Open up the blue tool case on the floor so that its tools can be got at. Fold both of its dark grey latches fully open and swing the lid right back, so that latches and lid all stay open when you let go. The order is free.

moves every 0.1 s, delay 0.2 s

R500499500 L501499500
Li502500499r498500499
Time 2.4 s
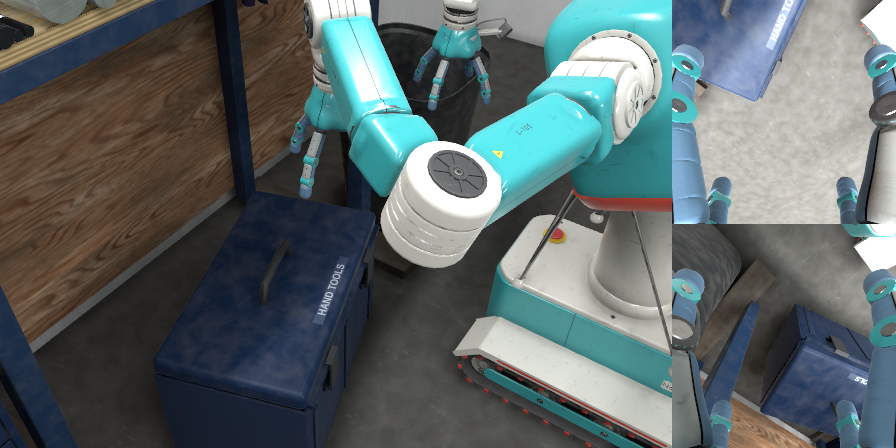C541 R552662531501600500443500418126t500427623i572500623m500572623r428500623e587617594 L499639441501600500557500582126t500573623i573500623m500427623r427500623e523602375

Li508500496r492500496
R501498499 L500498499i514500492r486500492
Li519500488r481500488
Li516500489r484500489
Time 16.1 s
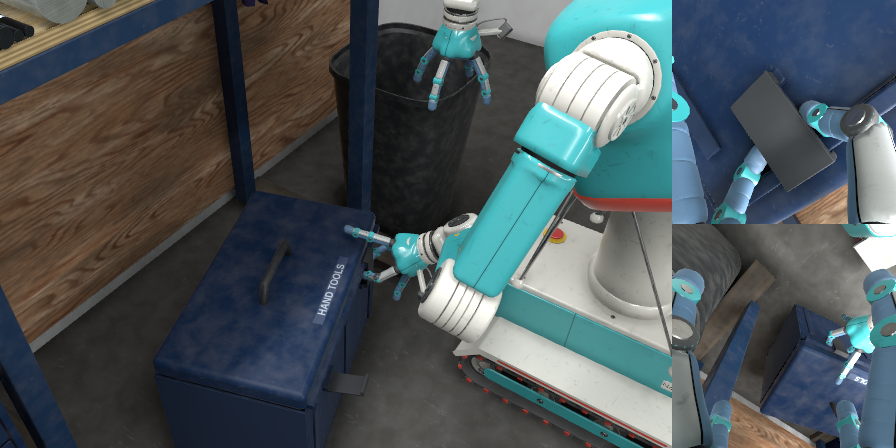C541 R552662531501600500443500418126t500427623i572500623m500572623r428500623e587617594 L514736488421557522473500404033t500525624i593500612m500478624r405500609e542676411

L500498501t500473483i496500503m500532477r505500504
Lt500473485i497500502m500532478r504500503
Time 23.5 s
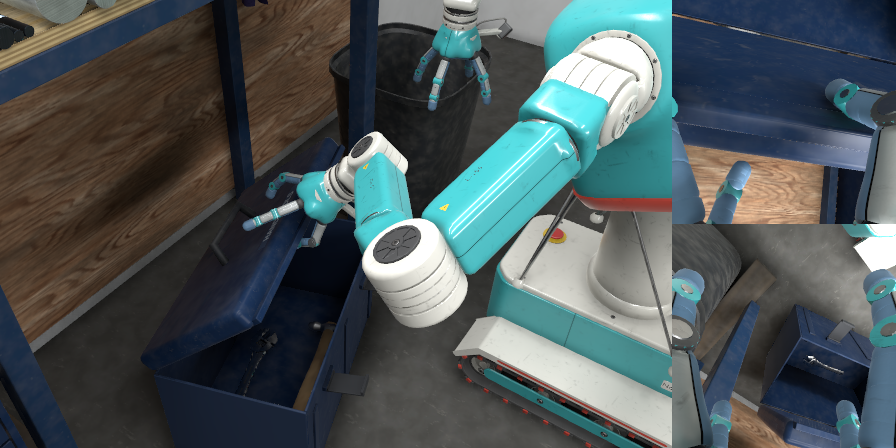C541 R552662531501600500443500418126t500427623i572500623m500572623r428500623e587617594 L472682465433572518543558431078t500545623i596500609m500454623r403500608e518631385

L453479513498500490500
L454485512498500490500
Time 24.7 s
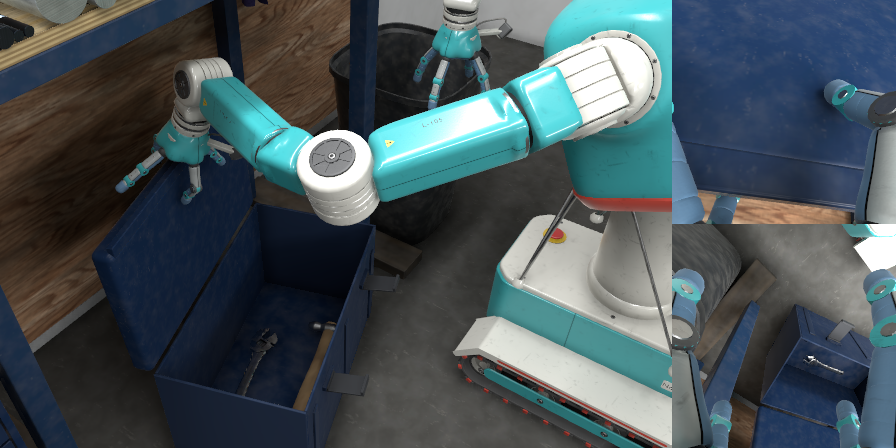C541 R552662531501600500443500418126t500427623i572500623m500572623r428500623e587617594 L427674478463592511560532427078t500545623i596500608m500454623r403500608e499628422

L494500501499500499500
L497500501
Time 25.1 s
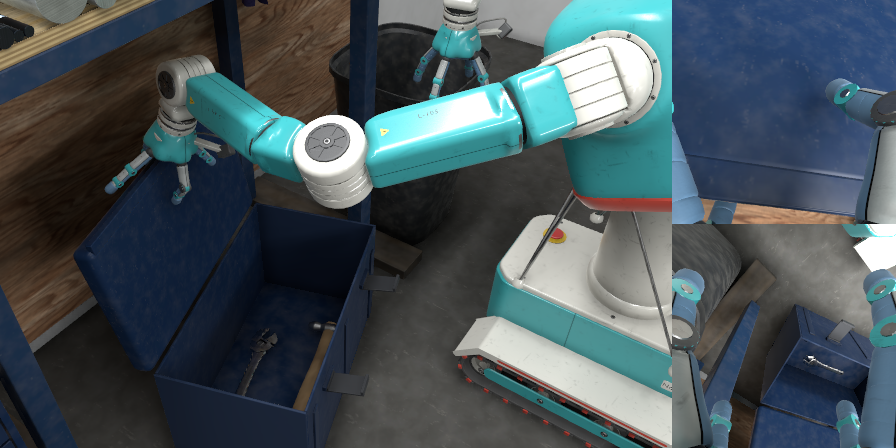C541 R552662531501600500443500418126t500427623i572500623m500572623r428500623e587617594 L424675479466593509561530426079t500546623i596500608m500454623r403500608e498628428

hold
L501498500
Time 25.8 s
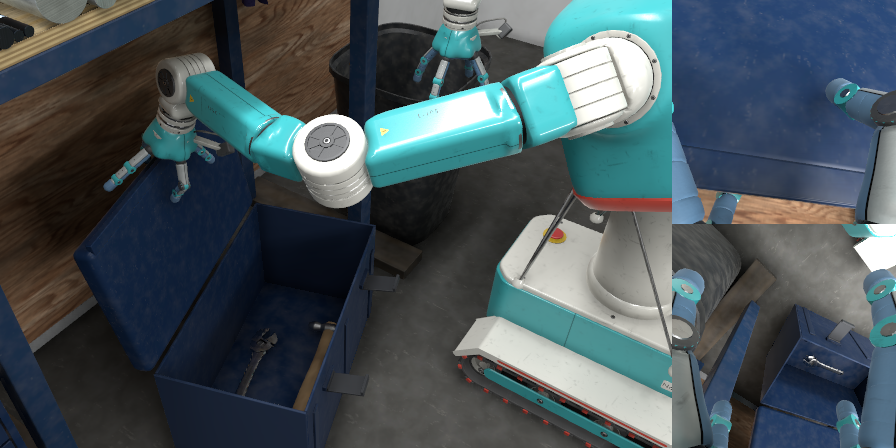C541 R552662531501600500443500418126t500427623i572500623m500572623r428500623e587617594 L424672479463592510559532426079t500546623i596500608m500454623r403500608e498627426

L516481495505500516500e509497461
L524485493505500516500
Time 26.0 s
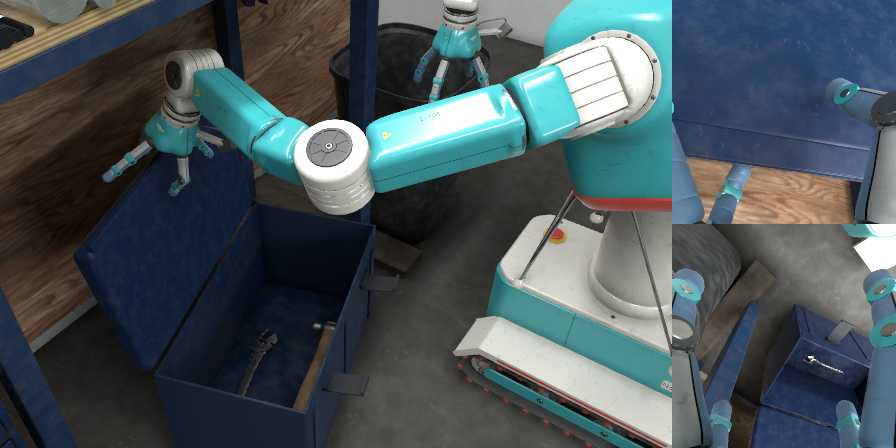C541 R552662531501600500443500418126t500427623i572500623m500572623r428500623e587617594 L425668478453588512556540428079t500546623i596500608m500454623r403500608e499627419

L535488491505500516500
L544491489504500515500
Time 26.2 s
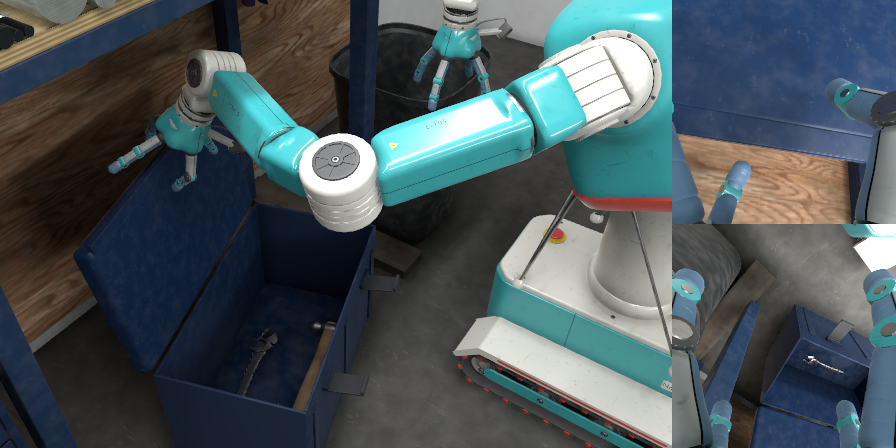C541 R552662531501600500443500418126t500427623i572500623m500572623r428500623e587617594 L430664477443581515551549429079t500546623i596500608m500454623r403500608e502626410

L549493488504501514500
L550495487504501512500
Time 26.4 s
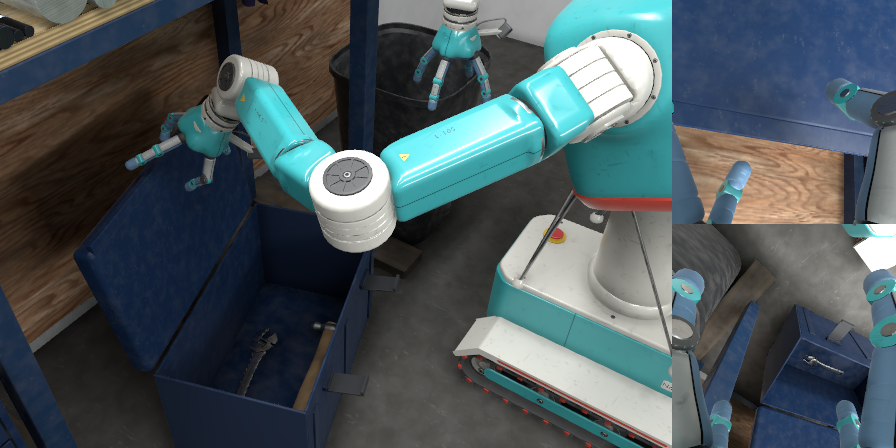C541 R552662531501600500443500418126t500427623i572500623m500572623r428500623e587617594 L439663474434573517545557431079t500546623i596500608m500454623r403500608e506625400

L544496489503500508500
L534497492502500505500
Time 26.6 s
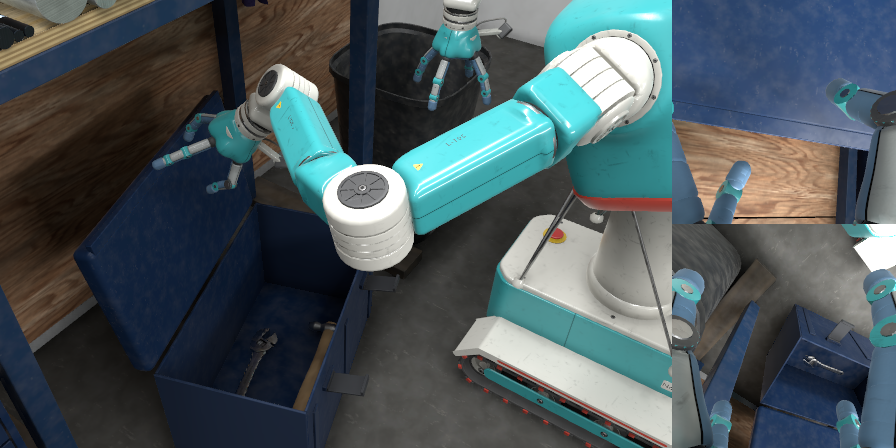C541 R552662531501600500443500418126t500427623i572500623m500572623r428500623e587617594 L446662472429568520540561432079t500546623i596500608m500454623r403500608e508624396

L519498495
L506499498500500501500
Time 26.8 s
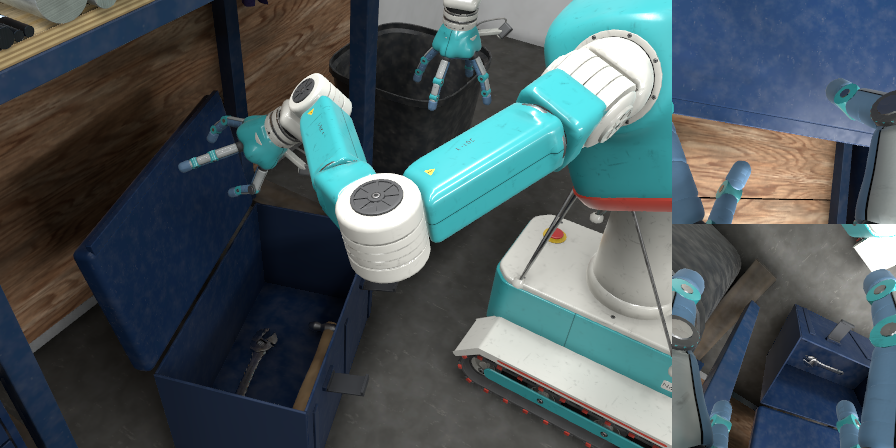C541 R552662531501600500443500418126t500427623i572500623m500572623r428500623e587617594 L457661470426563521537565433079t500546623i596500608m500454623r403500608e513622388

L500498500
hold
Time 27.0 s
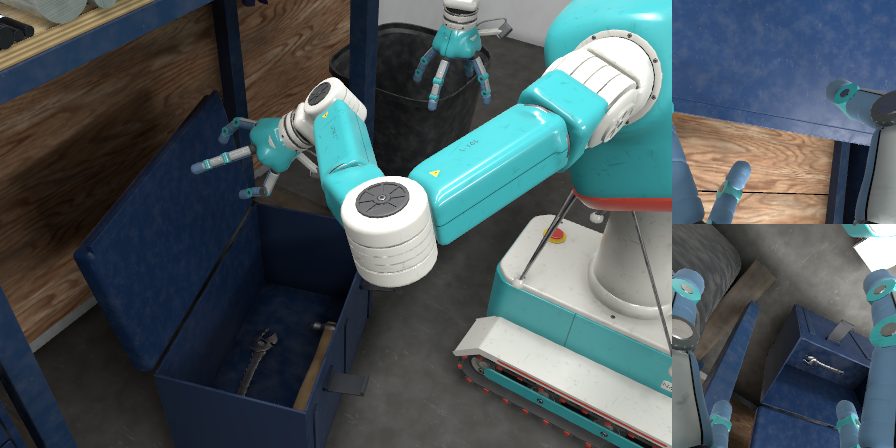C541 R552662531501600500443500418126t500427623i572500623m500572623r428500623e587617594 L458661469425563521536565433079t500546623i596500608m500454623r403500608e513622387

hold
hold
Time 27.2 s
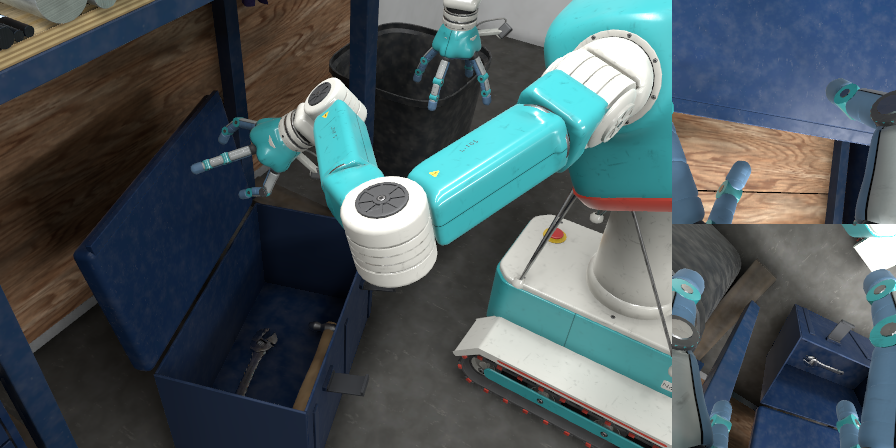C541 R552662531501600500443500418126t500427623i572500623m500572623r428500623e587617594 L458661469425563521536565433079t500546623i596500608m500454623r403500608e513622387

hold
hold
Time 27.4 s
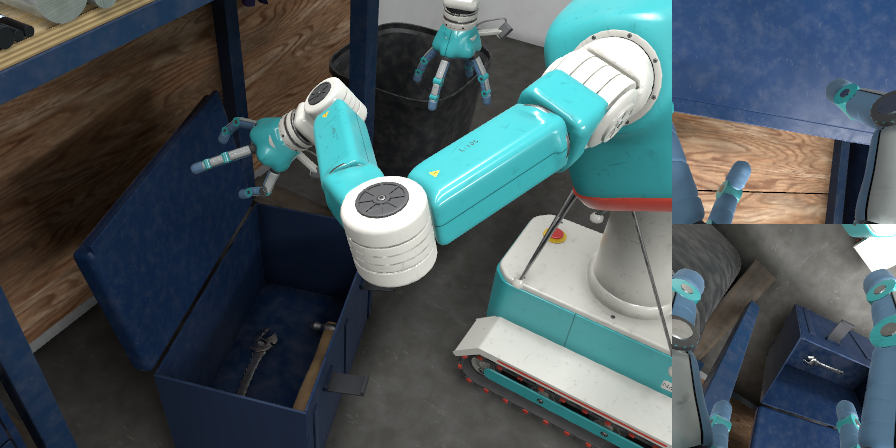C541 R552662531501600500443500418126t500427623i572500623m500572623r428500623e587617594 L458661469425563521536565433079t500546623i596500608m500454623r403500608e513622387

hold
hold
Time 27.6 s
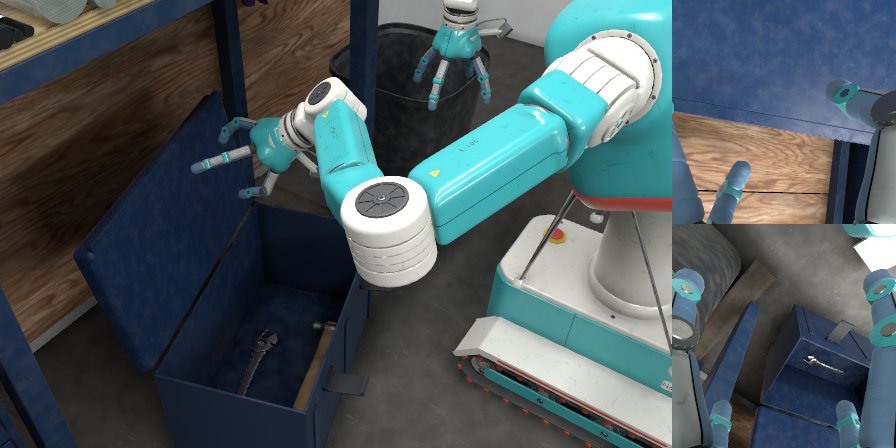C541 R552662531501600500443500418126t500427623i572500623m500572623r428500623e587617594 L458661469425563521536565433079t500546623i596500608m500454623r403500608e513622387

hold
hold
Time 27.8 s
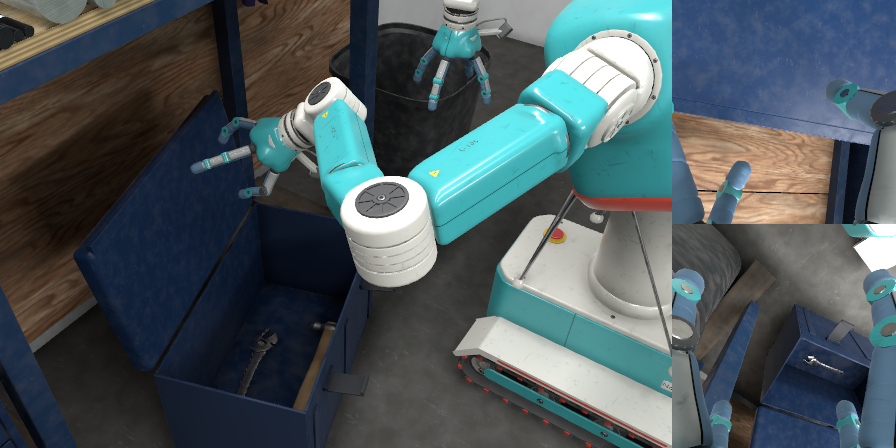C541 R552662531501600500443500418126t500427623i572500623m500572623r428500623e587617594 L458661469425563521536565433079t500546623i596500608m500454623r403500608e513622387

done
